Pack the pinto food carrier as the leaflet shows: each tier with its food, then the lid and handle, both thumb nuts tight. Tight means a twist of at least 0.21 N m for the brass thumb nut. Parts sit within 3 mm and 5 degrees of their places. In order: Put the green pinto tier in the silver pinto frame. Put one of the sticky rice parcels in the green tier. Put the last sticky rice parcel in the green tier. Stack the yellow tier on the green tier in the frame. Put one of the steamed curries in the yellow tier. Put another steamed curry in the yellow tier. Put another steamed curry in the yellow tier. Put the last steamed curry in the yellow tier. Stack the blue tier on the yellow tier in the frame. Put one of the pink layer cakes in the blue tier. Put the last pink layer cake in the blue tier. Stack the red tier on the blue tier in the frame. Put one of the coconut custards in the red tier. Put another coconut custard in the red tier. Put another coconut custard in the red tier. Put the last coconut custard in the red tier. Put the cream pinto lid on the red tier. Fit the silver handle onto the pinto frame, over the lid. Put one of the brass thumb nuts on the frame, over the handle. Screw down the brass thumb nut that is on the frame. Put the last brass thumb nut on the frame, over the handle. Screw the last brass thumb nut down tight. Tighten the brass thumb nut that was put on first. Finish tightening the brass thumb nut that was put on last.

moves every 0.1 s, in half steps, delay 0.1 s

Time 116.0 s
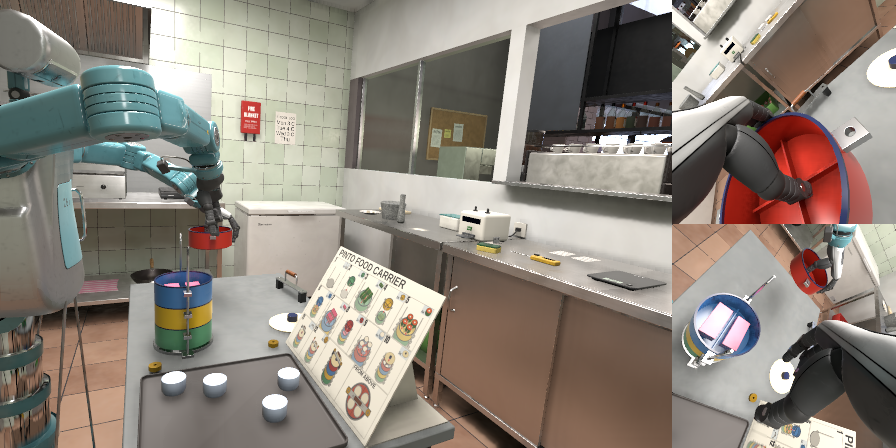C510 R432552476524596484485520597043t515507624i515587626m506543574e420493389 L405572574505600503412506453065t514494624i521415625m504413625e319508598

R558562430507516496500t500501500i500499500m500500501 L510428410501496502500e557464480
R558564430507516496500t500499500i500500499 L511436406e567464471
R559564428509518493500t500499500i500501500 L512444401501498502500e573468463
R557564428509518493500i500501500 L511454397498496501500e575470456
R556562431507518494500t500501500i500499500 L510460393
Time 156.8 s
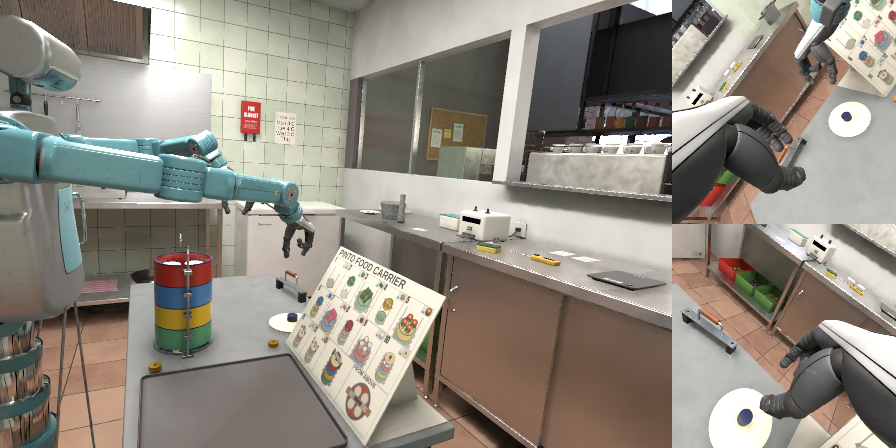C510 R473575533482597519574500567028t515517625i515577626m507544574e421521449 L422549555500600500401500483034t515478624i521429625m504429625e337511591

R500558500e510574491 L500556500e509584504
R500552500e510566491 L500552500e507574504
R500544500e512558490 L500546500e507562504
R500542500e512556490 L500542500e507558504
R500540500e512556492 L500540500e509556504
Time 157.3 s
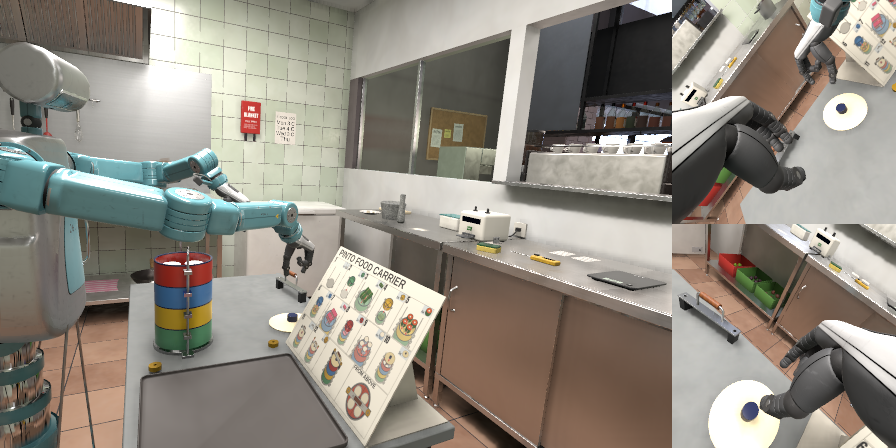C510 R473587533482597519574500567028t515517625i515577626m507544574e424535447 L423561555500600500401500483034t515478624i521429625m504429625e339527592

R500540500e512556492 L501540502e509558504
R500538500e512554492 L500538500e509556504
R500540500e512556492 L499540498e509556504
R498538501e512556492 L500540500e511556503
R500540500e511560495 L502540499e511558503
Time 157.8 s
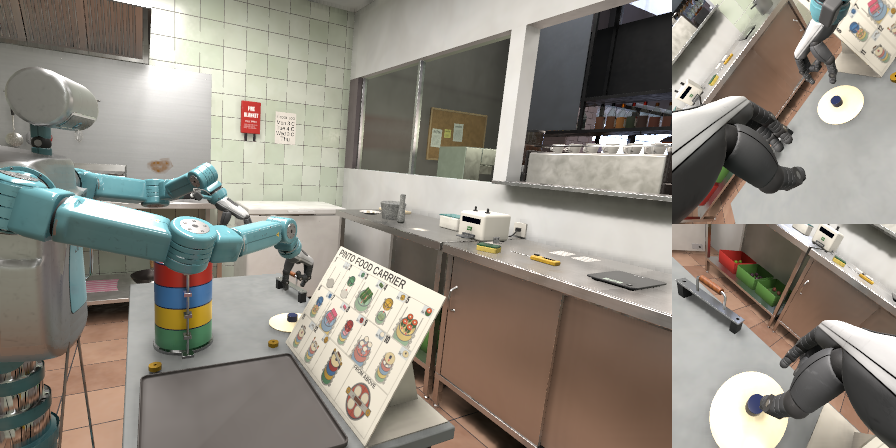C510 R473598533482597519574500567028t515517625i515577626m507544574e427550445 L422572555500600500401500483034t515478624i521429625m504429625e341542593

R500538500e509560495 L500538500e511558503
R500538500e509560495 L500538500e511558503
R500536500e509562495 L500538500e511560503
R500530500e510562497 L500532500e515560502
R500520500e508554498 L498520499e516552500
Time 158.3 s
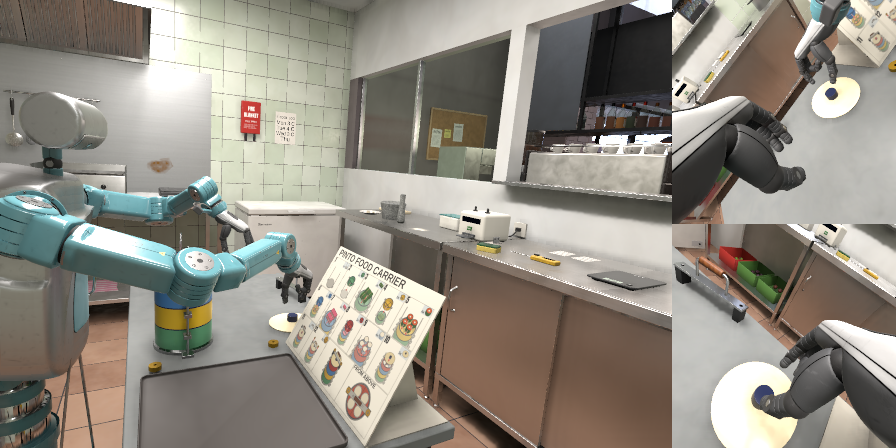C510 R473608533482597519574500567028t515517625i515577626m507544574e430566443 L423582555500600500401500483034t515478624i521429625m504429625e344558594

R499506498e501534502 L498506499e510532497
Le503512497
R498498501
hold
hold
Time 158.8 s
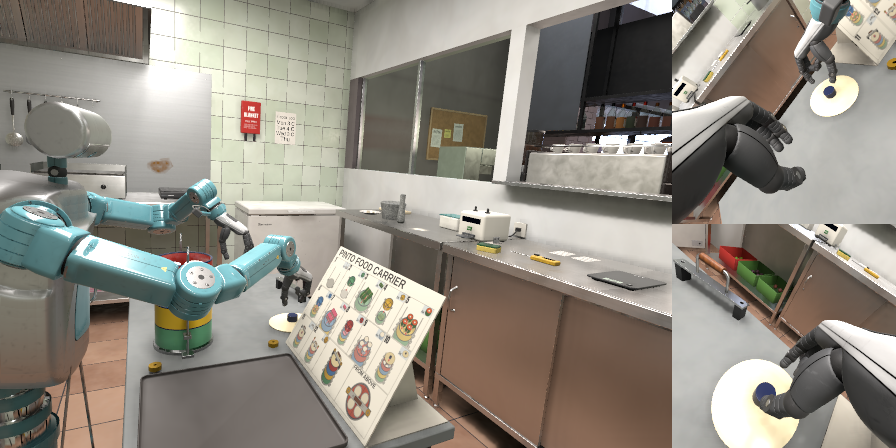C510 R473609533482597519574500567028t515517625i515577626m507544574e430574443 L422584555500600500401500483034t515478624i521429625m504429625e347565594

R498518501
R498532501i500499500
R500544500499502498500t500501500
R501544502t500503500i500497500 L500500500
R500538500i500496499m500500499
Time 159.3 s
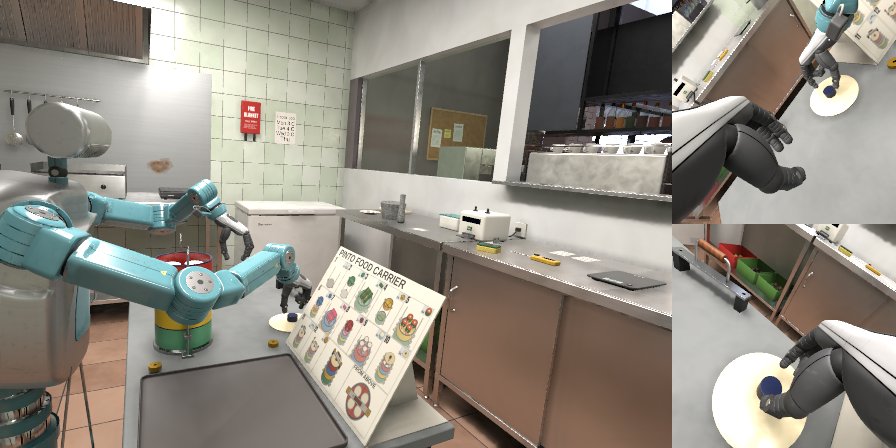C510 R473617533483597519575500566027t515518625i515575626m507544574e429577444 L422584555500600500401500483034t515478624i521429625m504429625e347565594

R500530500t501508499i501491499m500500497
R500518500t500504500i500495500m499500500
R500510500t500504500i500497500m500500501
Rt500498500i500497500m500500502
Rt500498500i500496500
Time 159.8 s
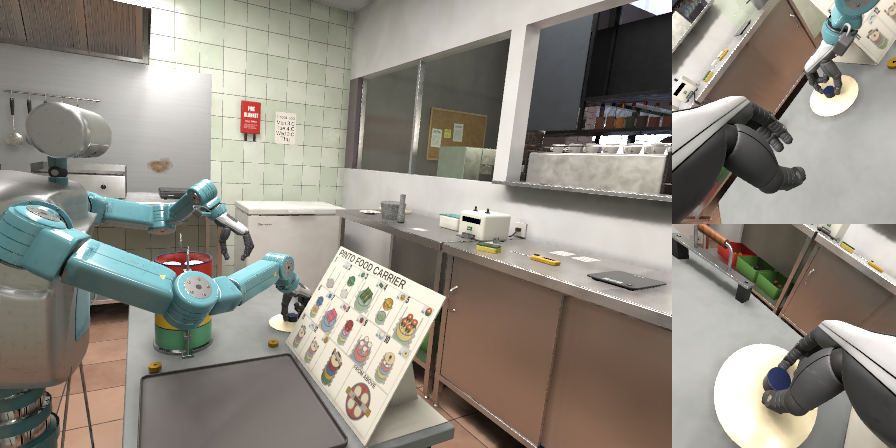C510 R473621533483597519575500566018t515523624i515569625m506544574e428579444 L422584555500600500401500483034t515478624i521429625m504429625e347565594

hold
Rt500504500i500499500
Rt501510498i501493498m500500498
Rt501516496i502488496m500500497
Rt501515496i502487496m500500497
Rt501515497i502486496m500500497
Rm500500497
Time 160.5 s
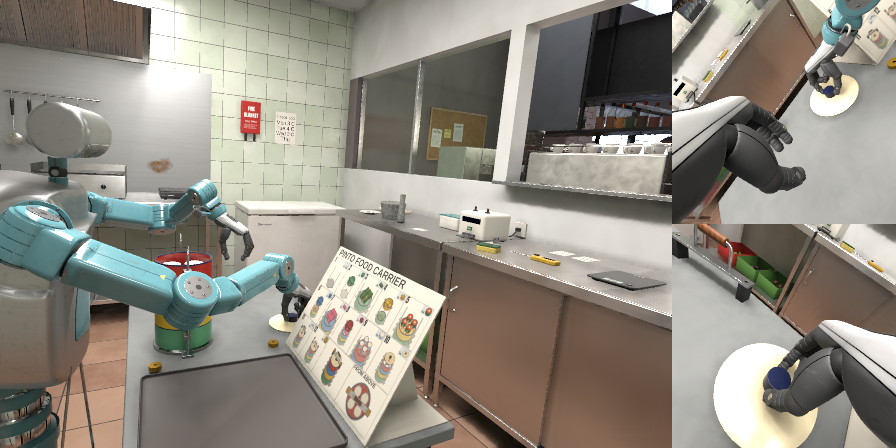C510 R473621533483597519575500566015t516525624i516566625m506544572e428579444 L422584555500600500401500483034t515478624i521429625m504429625e347565594

Rm500500497
R500498500m500500497
hold
R500498500m500500497
hold
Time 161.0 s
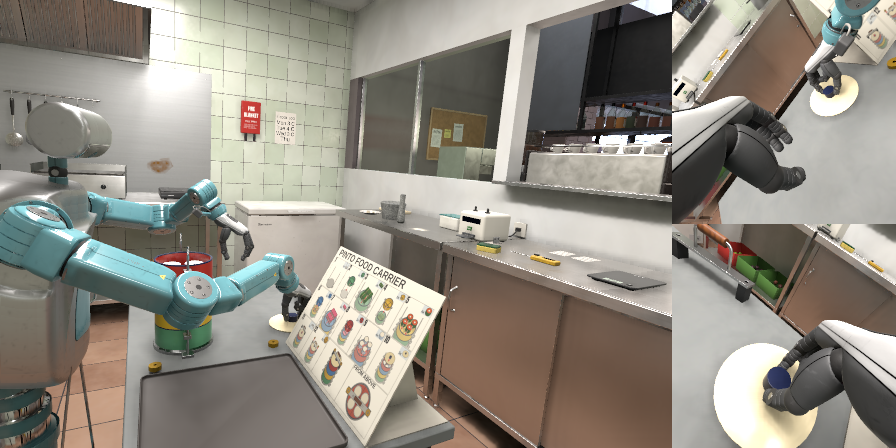C510 R473621533483597519575500566015t516525624i516566625m507544567e428579444 L422584555500600500401500483034t515478624i521429625m504429625e347565594

Rm500500497
hold
R499486498 L509502510499498498500
R498460499m500501498 L526504526499492498500
R490434494500498500500 L543506544499486498500
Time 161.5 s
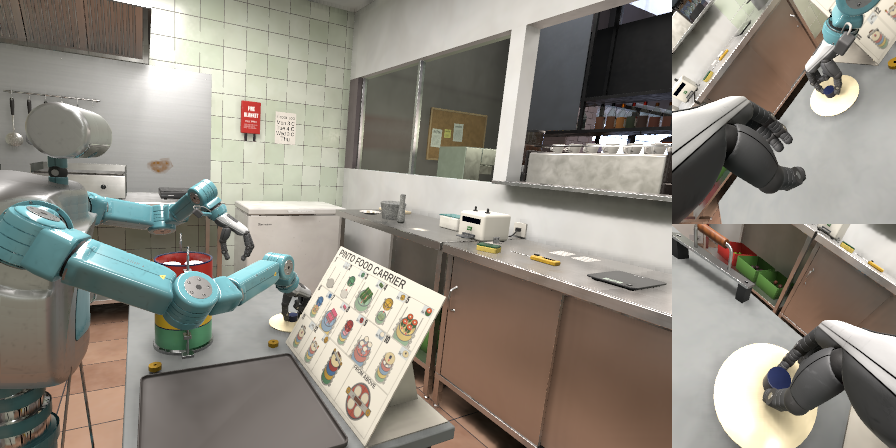C510 R473620533483597519575500566015t516525624i516566625m507544564e428579444 L423584556500600500402500483034t515478624i521429625m504429625e347565594

R476414488500494500500 L560508558501482498500
R463406479500490500500 L569510568501478498500
R451410472501488502500e518472460 L572510572501476498500
R443414468501488502500 L572510572501476498500
R440416465498488501500 L572510572503476495500
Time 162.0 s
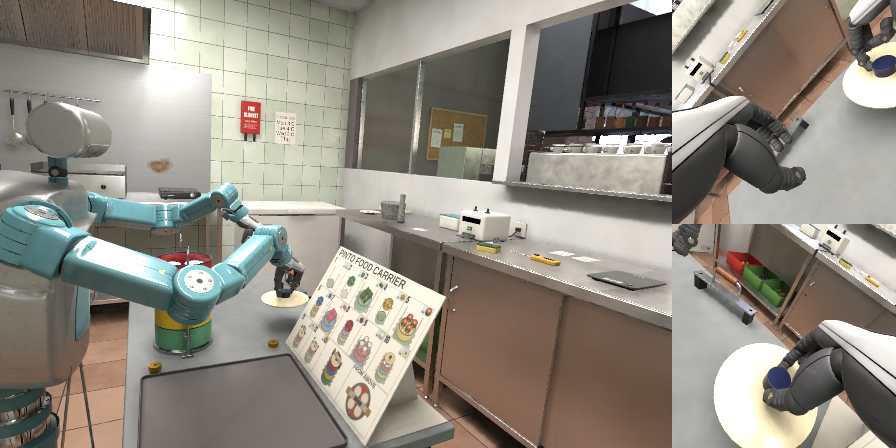C510 R465599529483597519571499571016t516525624i516566625m507545562e432573437 L438586572501600500406501466034t515478624i521429625m504429625e352564590

R439416467498486501500 L572512572503476495500
R441416466499486502500 L572512572503478495500
R441416466501486502500 L569518568503478495500
R441416466500486500500 L566528565503478495500
R439416467498486501500 L549540549503484497500
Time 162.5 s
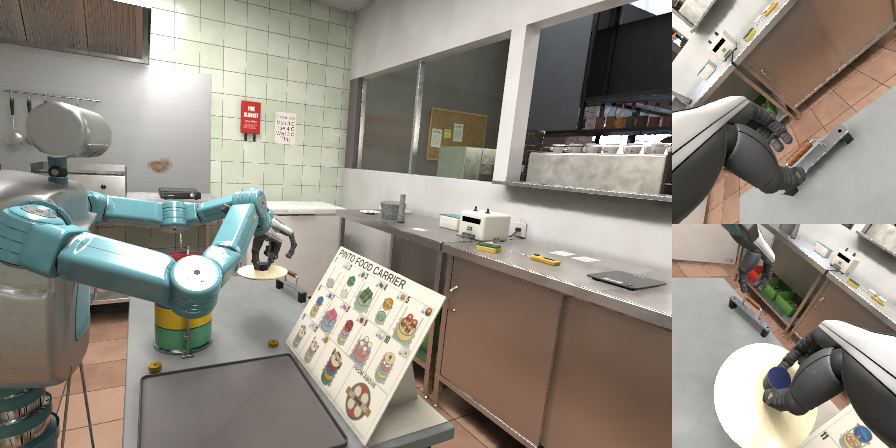C510 R449577520481597516562499578016t516525624i516566625m507545562e435566429 L457590591503600502415503447034t515478624i521429625m504429625e364560581

R439416465499488502500 L526544526
R437418466499488502500 L508536508501498498500
R435420466500486500500 L502520501
R434422464500486500500
R431424461499486502500
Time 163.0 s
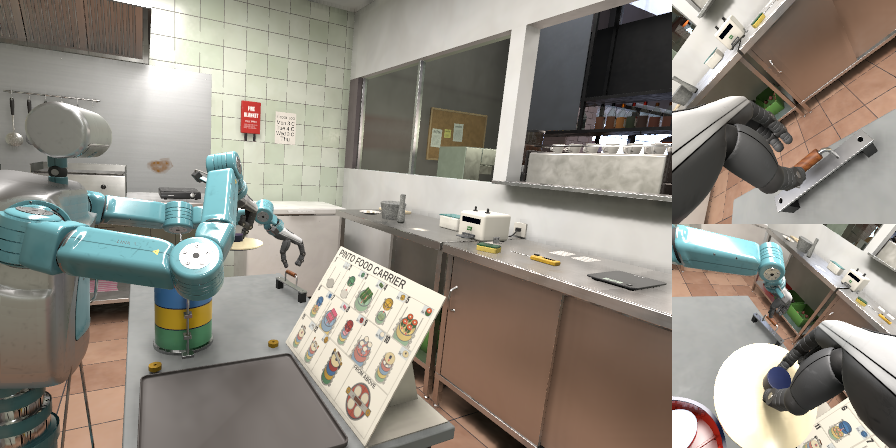C510 R431554509479597514552499586016t516525624i516566625m507545562e438554428 L464599597504600503419505441034t515478624i521429625m504429625e370559574

R429428459499486502500e504440491
R422438457501488502500e502436477
R421464455500488500500e500458477
R424502457498488501500
R442534468499492502500
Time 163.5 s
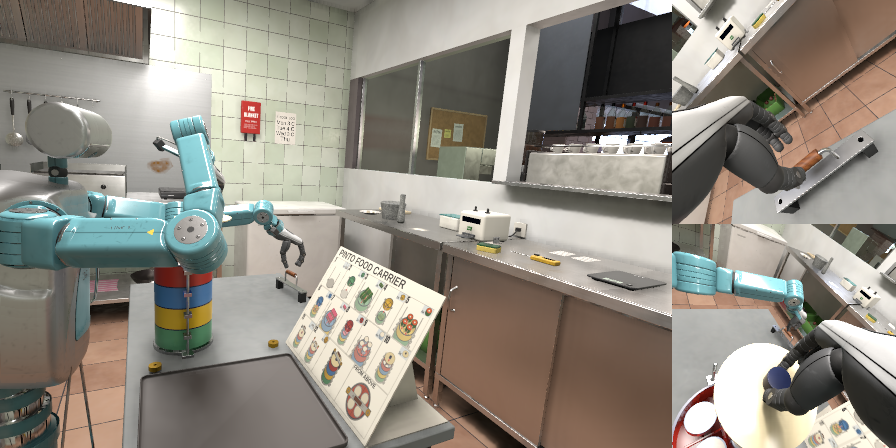C510 R413540499478597512543499590016t516525624i516566625m507545562e438543424 L464599597504600503419505441034t515478624i521429625m504429625e370559574

R469550484
R490540494
R498520499
hold
hold
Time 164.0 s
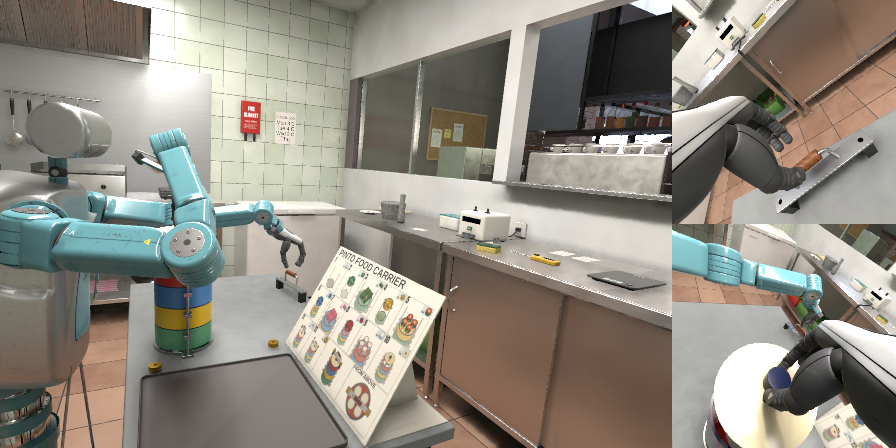C510 R405548494477597510540500592016t516525624i516566625m507545562e438549420 L464599597504600503419505441034t515478624i521429625m504429625e370559574

hold
R501530502
R501558502
R500566500
R500558500
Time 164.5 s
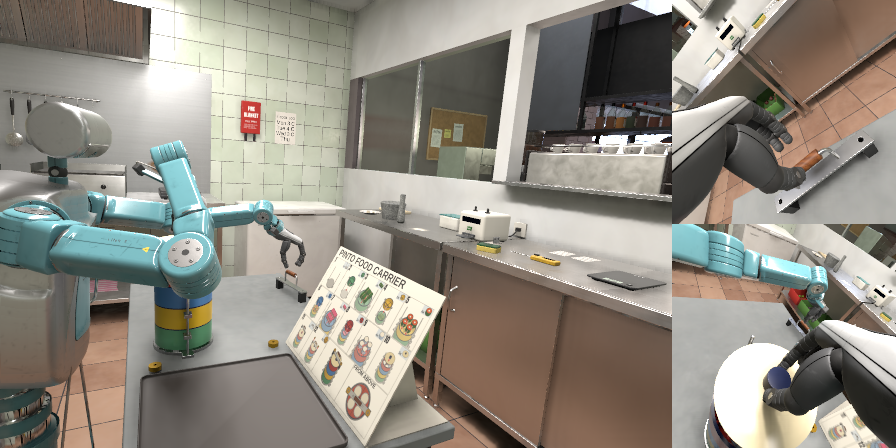C510 R405556495477597510540500592016t516525624i516566625m507545562e438553419 L464599597504600503419505441034t515478624i521429625m504429625e370559574

R500544500t502515496i501486496
R500528500t502511497i501489497
R500514500t500504499i500496499
R500506500t500499500i501500500
R500502500498500501500i501501500
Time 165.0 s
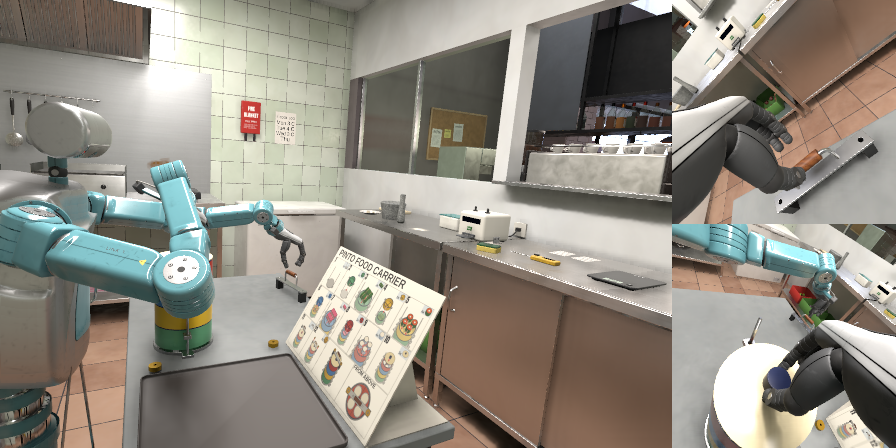C510 R405565495477597510540500592017t516524624i515566625m507545562e436561415 L464599597504600503419505441034t515478624i521429625m504429625e370559574

Rt500498500i501502500
Rt500498500i500502500
Rt500495500i500506500m500500502
Ri499506500m500499506
Rt499497500m500498507
Rm500499507 L500502500t500498500i500502500m500502500
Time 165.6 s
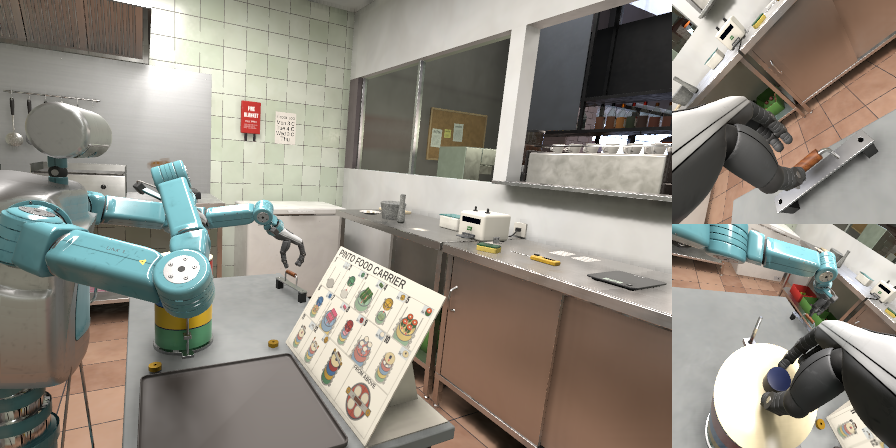C510 R405565495477597509540501592025t516519624i516574625m507544566e436560415 L464599597504600503419505441034t515478624i521429625m504429625e370559574

Rm500500506 L500516500m501500500
Ri500501500 L500530500t501491499i500505499m500502500
Rm500500503 L500538500t500497500i500504500m500504500
L500536500t500497500i500504500
L500524500t499499501i500503501m500504501
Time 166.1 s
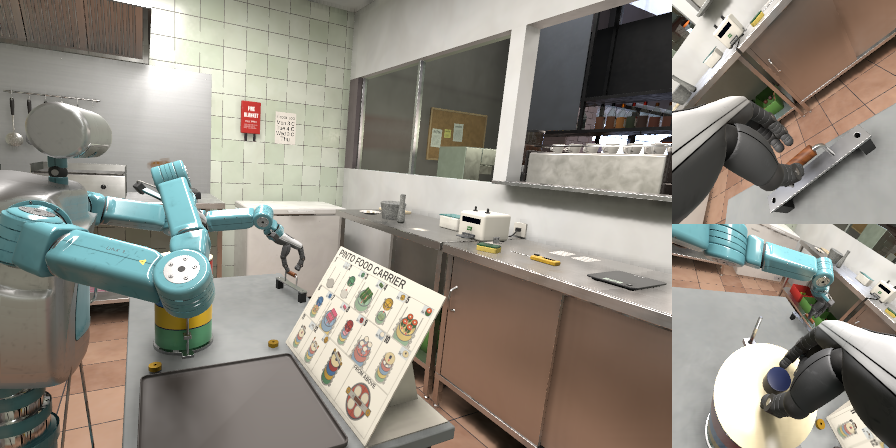C510 R405565495477597509540501592026t515518624i515575625m507543574e436560415 L464605597504600503419505441025t516472624i521433625m504432625e369563573

L500510500500498500500i500504500m500504500
Lt500497500i500505500m500505500
Lt500496500i500505500m500505500
Lt500495500i500505500m500505500
Li500505500m500505500
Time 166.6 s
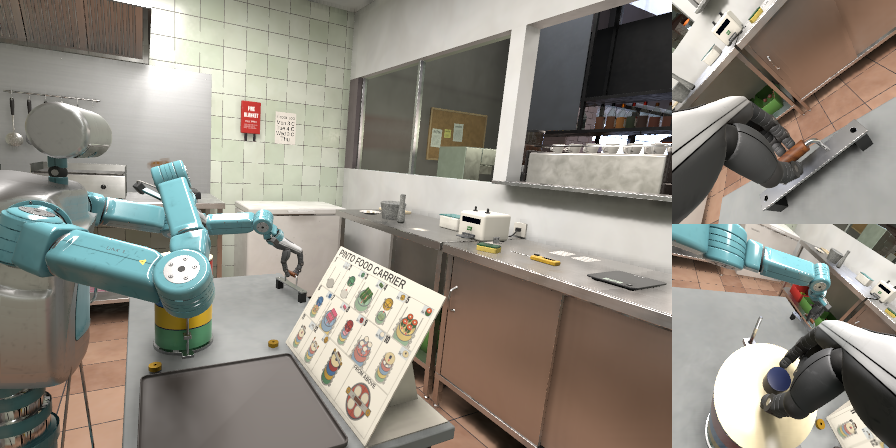C510 R405565495477597509540501592026t515518624i515575625m507543574e436560415 L464607597504600503420505440015t515469624i521440625m504439625e369563573

Lt500501500m500505500
Lt500495499i500503499m500501499
Lt501486496i499507497m500503498
Lt502476492i499512495m500505497
Lt503475491i499514494m500507497
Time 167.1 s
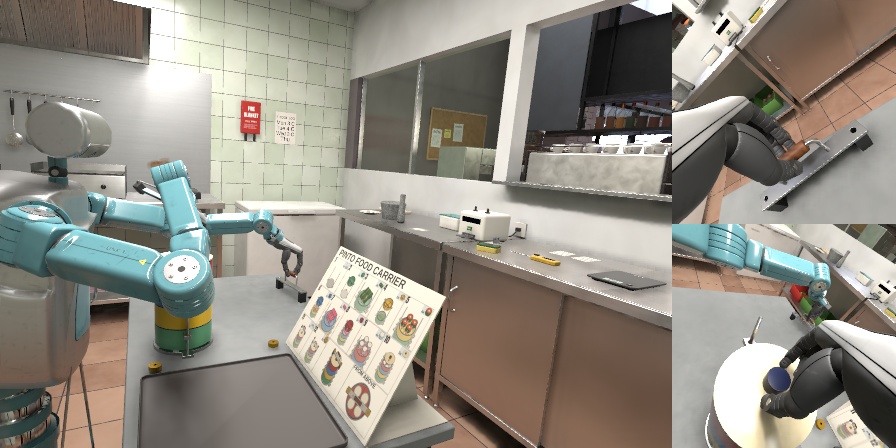C510 R405565495477597509540501592026t515518624i515575625m507543574e436560415 L464607597504600503420505440012t515468625i521442625m504441625e369563573

L500500500i499515494m501508497
R500496500 L500496500
R500476500 L498474499
R500450500 L494448493500502500500e491478519
R500424500 L477430477500508500500
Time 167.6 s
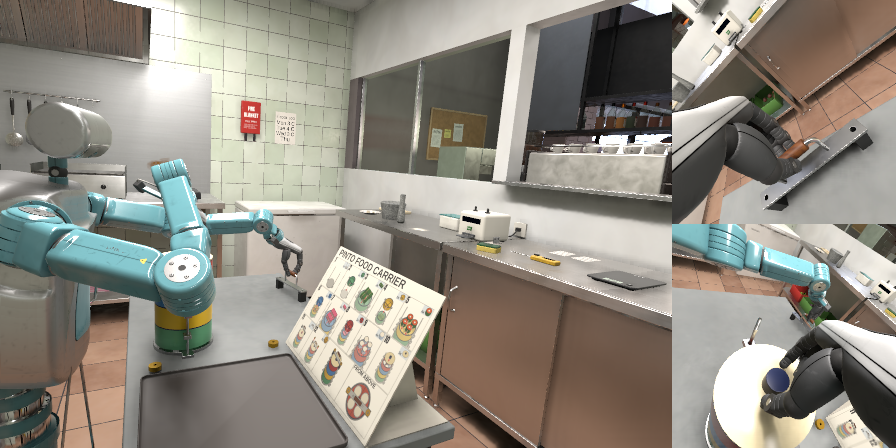C510 R405563495477597509540501592026t515518624i515575625m507543574e437559416 L464605597504600503420505440010t515467624i521442625m505442625e369563573

R500408500 L457426458500514500500
R507404496499504498500e504420513 L440440442500520500500
R518416489499508496500e498420492 L433454431500522500500
R540468479496518493500e495458468 L430460428499524502500
R560522471495528491500 L428460427499524502500
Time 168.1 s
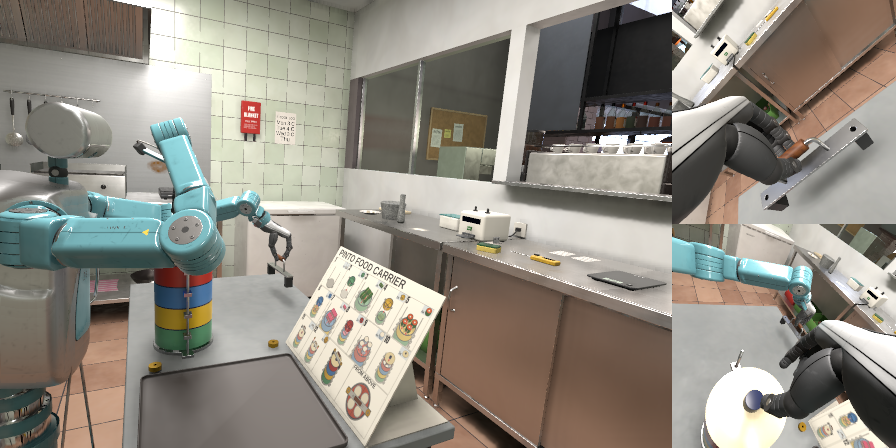C510 R407541494478597510542500591026t515518624i515575625m507543574e438541420 L452589586506600503413506452010t515467624i521442625m505442625e359563585

R570552466495532491500 L428462428499524502500
R571560466493532489500 L430462428498524501500
R570560466493532489500 L430460428498524501500e477492521
R570562466493534489500 L430460428499524502500e482488517
R571562466491534490500 L437464436499520502500e489488511
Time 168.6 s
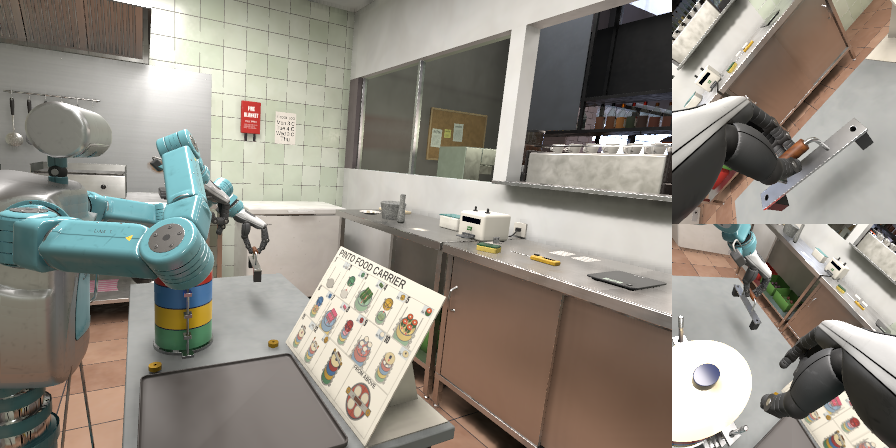C510 R425552486489599509565500576026t515518624i515575625m507543574e436546406 L434580566506600502404507472010t515467624i521442625m505442625e349563593

R571562466492532492500 L449470450499516502500
R570562468490532492500 L471482471499510502500
R566560469490532492500 L490492488
R555548474492526494500
R540536481495518495500
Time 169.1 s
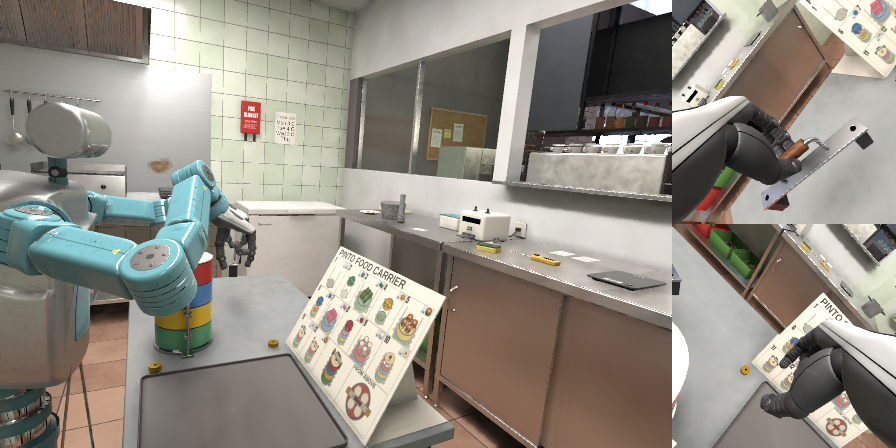C510 R444569477498600503585500553026t515518624i515575625m507543574e433553397 L423574556505600501402505483010t515467624i521442625m505442625e348561594

R520520490497510497500
R508506498
hold
hold
hold
R498490499e499496502 L499488498e501498496
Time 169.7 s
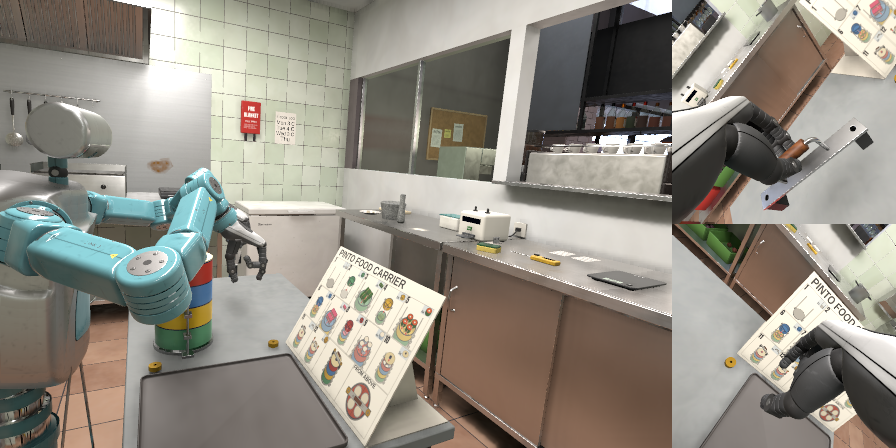C510 R450574474500600500589500545026t515518624i515575625m507543574e432555396 L423574556505600501402505483010t515467624i521442625m505442625e348561594

R498474499e495490505 L498474499e499490490
R498460499e492482508 L498458499e498478484
R498450499e491474511 L498448499501500498500e497468482
R498446501e491470511 L500444500e498462484
R500452500e490468509 L500452500e496462485
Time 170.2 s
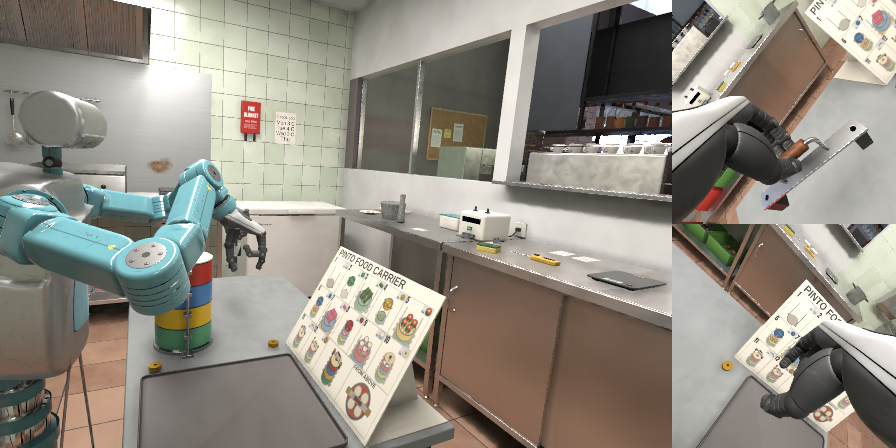C510 R450566474500600500589500545026t515518624i515575625m507543574e431551397 L422565555506600501402506483010t515467624i521442625m505442625e348557591

R500456500e489468505 L500456500e496462485
R500456500e489466505 L500454500e496462487
R500458500e489466505 L500456500e496462487
R500460500e489468505 L500460500e494462487
R501458502e489468507 L500456500e496462487
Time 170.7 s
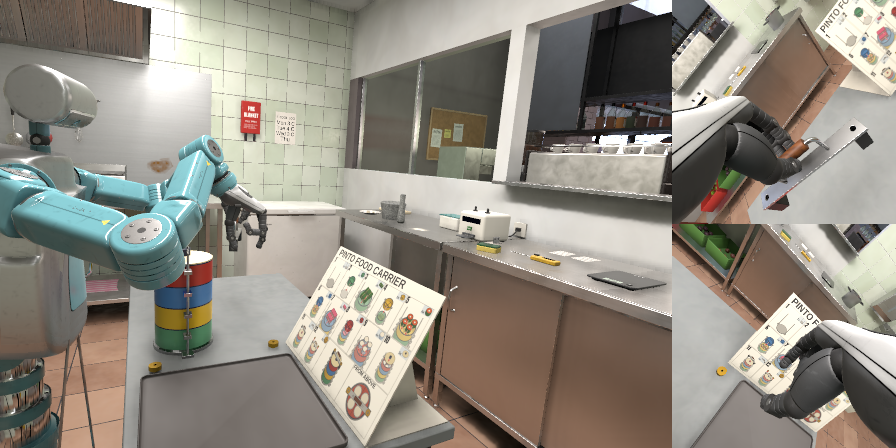C510 R450553474500600500589500545026t515518624i515575625m507543574e428542399 L422553555506600501402506483010t515467624i521442625m505442625e347547587

R501458502e489468507 L502458499e498464486
R502466499e489474505 L502466499e498468484
R502478499e488482503 L502476501499500502500e494478485
Re493496506 Le499494488
L500498500
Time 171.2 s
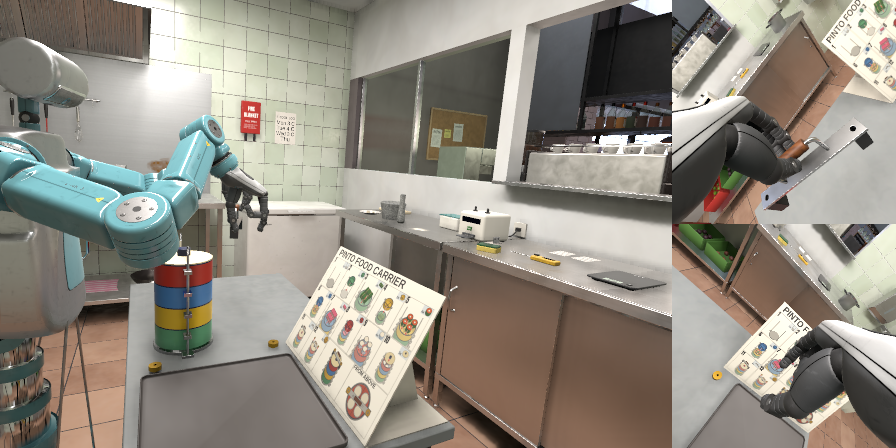C510 R450544474500600500589500545026t515518624i515575625m507543574e425535401 L423544555505600501402505483010t515467624i521442625m505442625e346538583

Lm500509496
hold
R498498501
hold
Rt500497501i500505501m499500504
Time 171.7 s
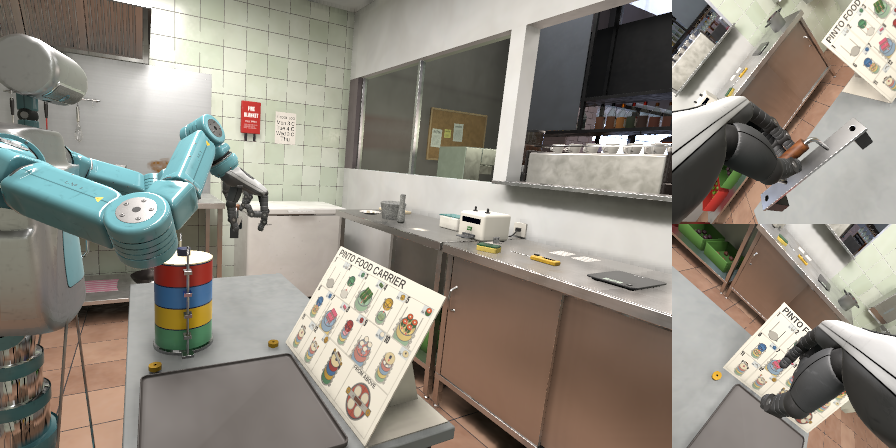C510 R450544474500600500589500545026t515518624i515575625m507543574e425535401 L423544555505600500402505483010t515467624i521442625m504442625e346539583

Rt500488502i503515502m499502521
Rt500478500i504521501m498523542
Rt500475498i506523498m500555544
Rt500481497i506516497m501554528
Rm502538510
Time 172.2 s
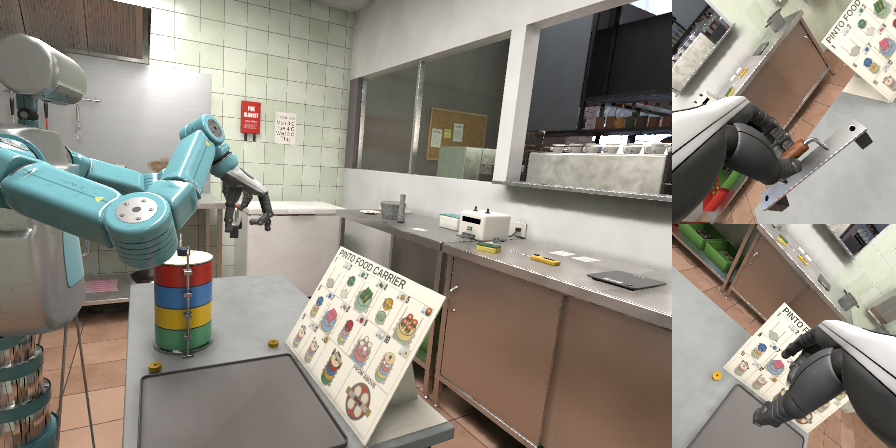C510 R450544474500600500589500545067t515498625i519597626m504564617e425535401 L423544555505600500402505483010t515467624i521442625m504442625e346539583

Rm501519500
hold
hold
R504518505500492500500t500502501i500498501m500499500 L494492479500498500500
R508536512500482500500t500504501i500496501m500497500 L487482454500494500500
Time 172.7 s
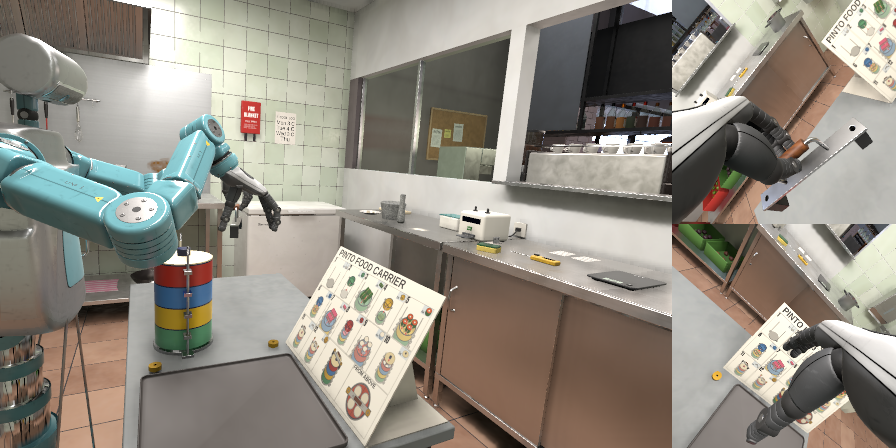C510 R450544474500600500589500545096t515488623i524605624m506606625e425535401 L423544555505600500402505483010t515467624i521442625m504442625e346539583

R510544514500478500500t500506502i500495502m500498501 L482474426500490500500e530478481
R512544513500478500500t500510503i500494502m500497501 L476468411500488500500e533452485
R510544514500478500500t500504500i500497500m500495500 L472466406500486500500e535432484
R510544514500478500500t500502499i500498499m500496499 L472468406500486500500e538420479
R509544516502478499500t500500499i500500499m500496500 L474470406500488500500e538414471
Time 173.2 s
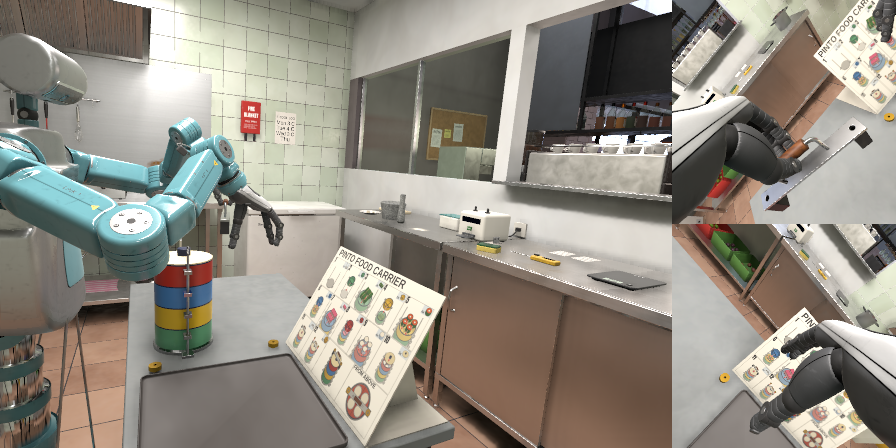C510 R453556478500600499578500562087t515497625i523597627m506601626e422541399 L417537534505600501404506473010t515467624i521442625m504442625e355525578

R511544516502478499500t500503499i501500498m500495500 L474472406500488500500e539416460
R510544514500478500500t500503500i501499498m500495500 L471476404498486501500e536412451
R508544514500478500500i500504499m500499500 L471484402498486501500e532414443
R509542516502478499500t500509501i500502500m500496500 L471496404500486500500e528416434
R511544516502480499500t500505500i500497499m500495500 L473510408500486500500e523422432
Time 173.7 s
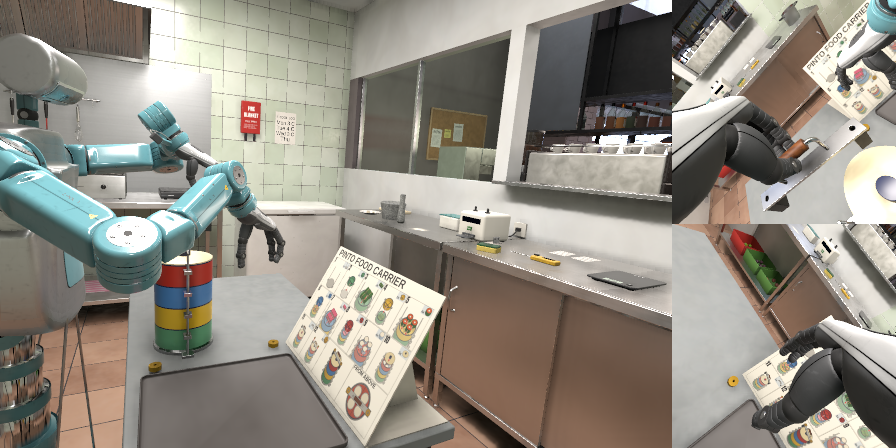C510 R455568482500600500564500577082t515500624i524598626m506596625e420545399 L410531509506600502408506462010t515467624i521442625m504442625e364503564

R510546514500480500500i500491499 L477516425498490501500e515442440
R510544514500478500500t500502500i500492499m500495500 L486514448498492501500e509462456
R511542516500478500500t500502500i500496500m500495500 L493508475e504480476
R509542516500478500500t500504500i500495500m500495500 L496502493
R509544516501478498500i500495500m500496500
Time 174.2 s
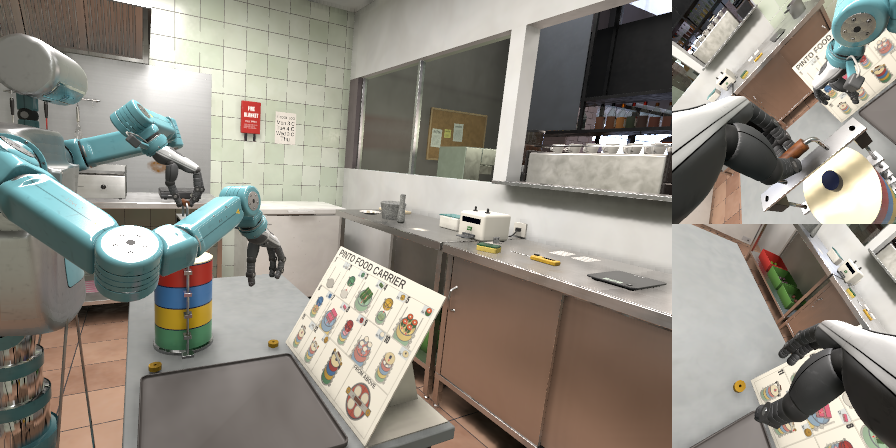C510 R458579486500600500547500588067t515506625i524588626m506587625e419549401 L406535494505600502411506455010t515467624i521442625m504442625e367493554

R511544516501478498500t500504500m500495500 L500498500
R511544516500480500500t500504500i500496500
R511544516500480500500t500501500i500499500m500499500
R509544516500478500500t500507500i500496500m500497500
R508544514500478500500t500503500i500496500m500495500
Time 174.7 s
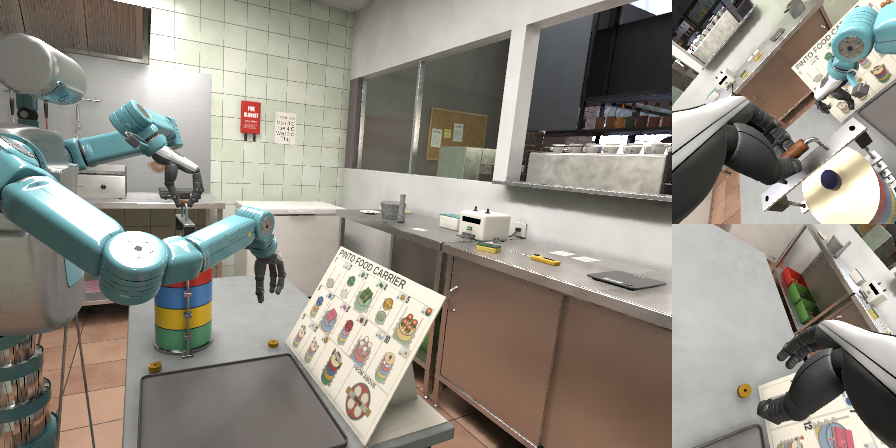C510 R461590490500600500531500595057t515511625i524583625m506582625e419552406 L405535494505600502411506455010t515467624i521442625m504442625e367494554

R510546514500478500500t500504500i500495500
R511552516500478500500t500504500i500495500m500495500
R511564516500480500500i500495500m500496500 Lt501477491
R508576512500482500500t500504500
R504572507499488498500m500498500
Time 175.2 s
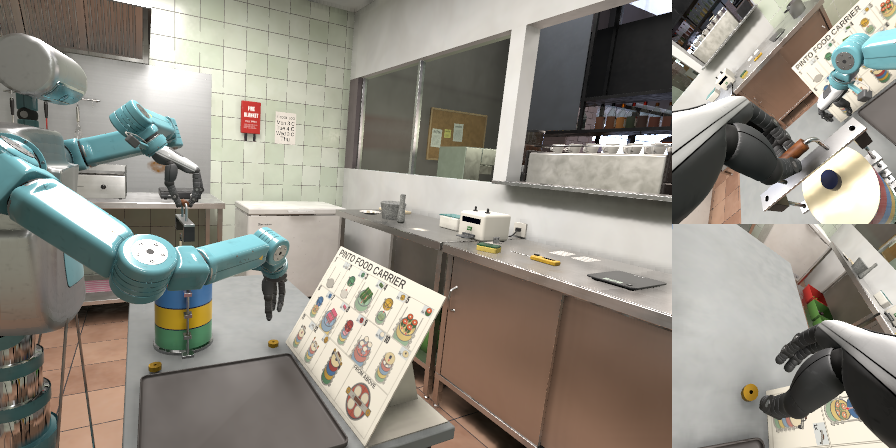C510 R463604494499600500511500599044t515517625i524576626m506576625e419555415 L405535494505600502411506455010t515467624i521442625m504442625e367494554

R503558503t501508499i500496499m500495499
R500532500t500501500i500499500m501500500
hold
R500500500i500502500
Ri500501500m500501500
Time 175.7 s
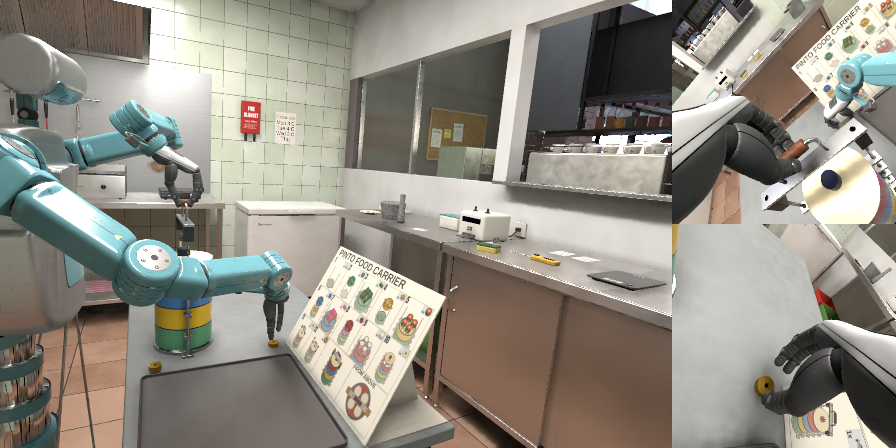C510 R464616495500600500506500600038t515520624i524573625m507574625e417558420 L405535494505600502411506455010t515467624i521442625m504442625e367494554

L500500500
L500510500502500501500
L499518498503500503500e500494494
L499520498e498490494
L499514498e496486499
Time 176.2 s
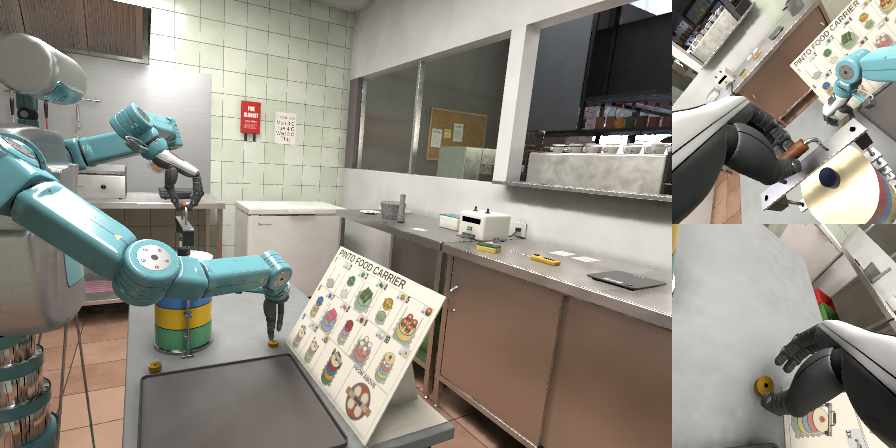C510 R464616495500600500506500600039t515520625i524574625m507574625e417558420 L405538494504600503411505455010t515467624i521442625m504442625e367493553

L500508500
hold
hold
hold
L500518500e498492499
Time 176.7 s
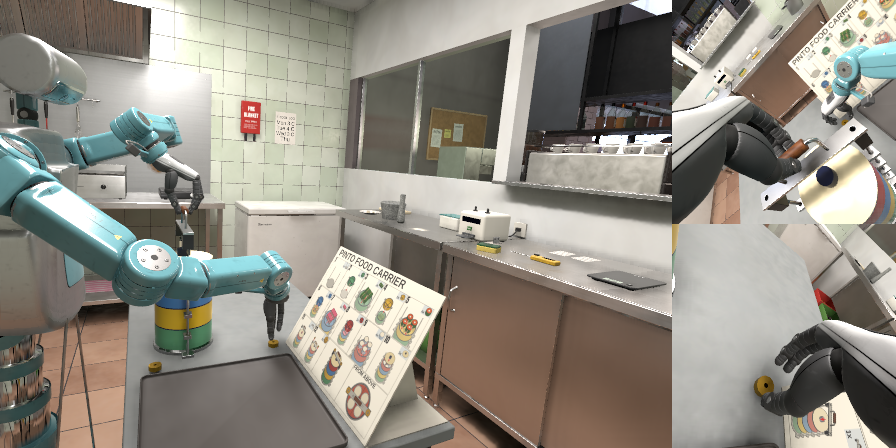C510 R464616495500600500506500600039t515520625i524574625m507574625e417558420 L405539494504600503411505455010t515467624i521442625m504442625e366492553

L500538500e499494496
L500548500502500499500e503502495
L500548500
L499538498
L498524501t502482494i500511496m500507496
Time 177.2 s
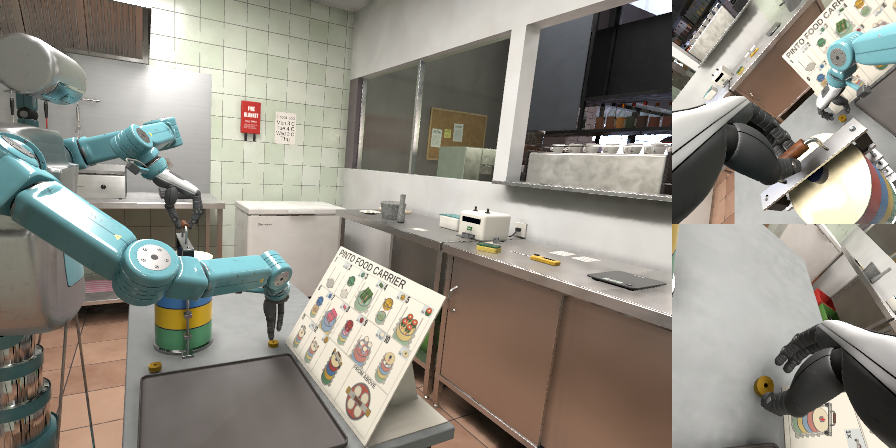C510 R464616495500600500506500600039t515520625i524574625m507574625e417558420 L406551494504600504411505455010t515467624i521442625m504442625e367494552

L498512501t500494498i500504499m500502499
L500506500t500501500i500499500m500499500
Lt500501500i499499500m500499500
Lt500501500i499498500m500498500
Lt500502500i500498500m500498500
Lt500505500i500494500m500494500
Lt500507500i500492500m500492500
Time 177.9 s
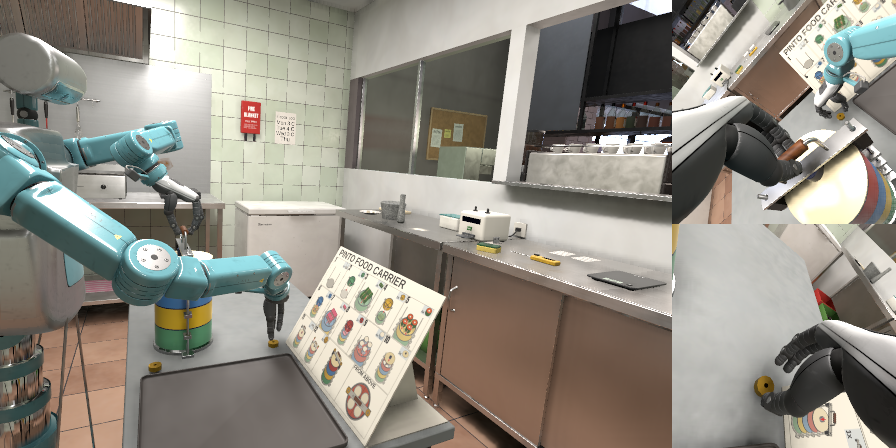C510 R464616495500600500506500600039t515520625i524574625m507574625e417558420 L405553494504600504411505455015t515469625i521440626m504439625e368495552

Lt500504500
hold
R500502500t500501500 Lm500499500
R500514500i500499500m500499500
R500528500t500502500i500498500m500498500
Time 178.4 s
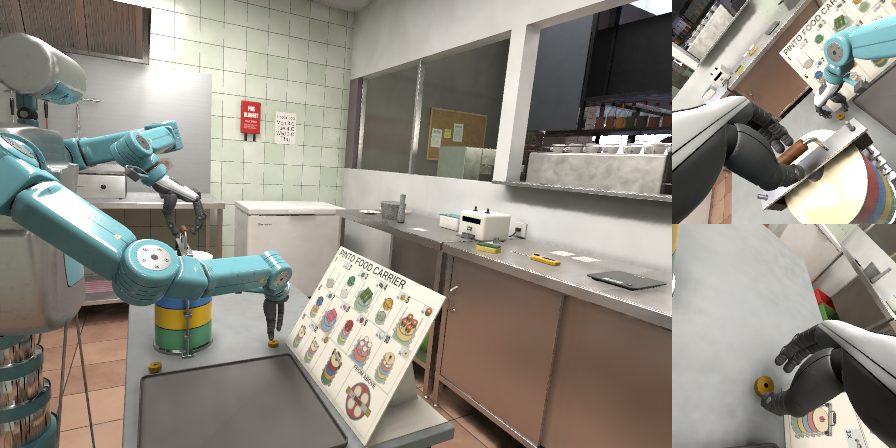C510 R464616495500600500506500600039t515520625i524574625m507574625e417558420 L405553494504600504411505455028t515475625i521432626m504431625e368495552

R502534499t500504500
R502530499t500502500i500498500m500498500
R502520499t500505500i500493500m500493500
Rt500505500i500490500m500490500
R500502500i500495500m500495500
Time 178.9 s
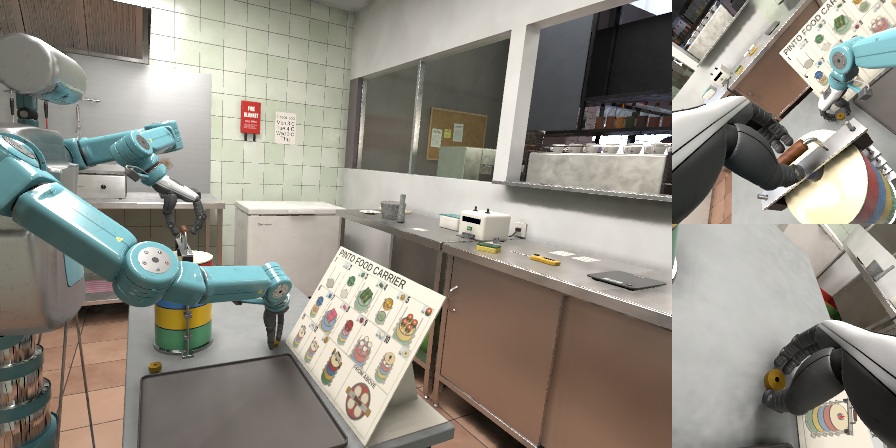C510 R464624495500600500506500600032t515524625i524570625m507571625e415560424 L405553494504600504411505455028t515475625i521432626m504431625e368495552

Rt500505500i500495500m500495500
Rt500502499i500499499m500499499
Rt500507498i500496499m500497499
Rt501512497i499494498m500495498
Rt501513496
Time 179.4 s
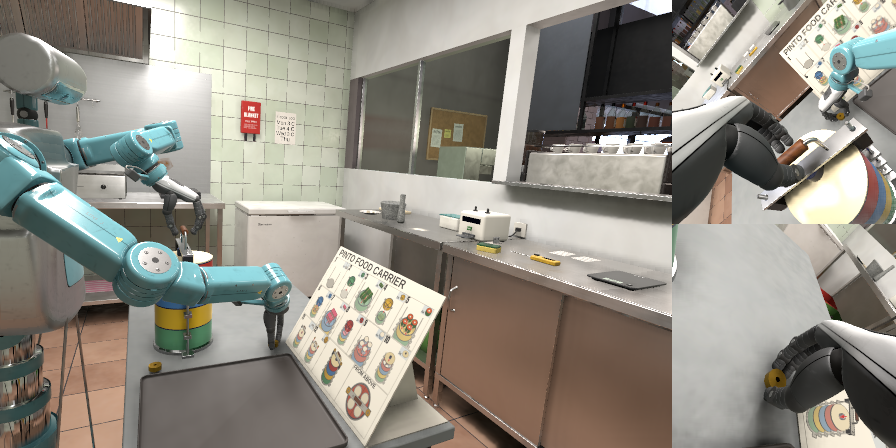C510 R464624495500600500506500600022t515527624i524564625m507564625e415560424 L405553494504600504411505455028t515475625i521432626m504431625e368495552

R500500500i499493498m499494498
Rt501512497
Ri499492498
hold
R500496500 L500496500
